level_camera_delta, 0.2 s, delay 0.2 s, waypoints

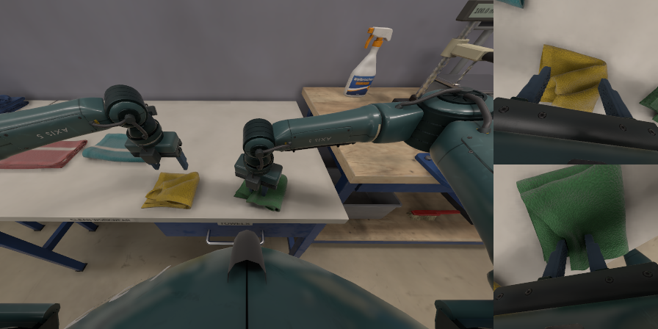R 34 404 289, 5 99 12, 91 0 -41, 29. L -226 351 339, 1 98 21, 100 -1 -1, 75. Base. Head 0 46. Camera 1257, 0 72 70, 100 0 0

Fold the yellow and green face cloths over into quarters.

R496478506499499500513 L500500499500502500500 B500500500 E500500
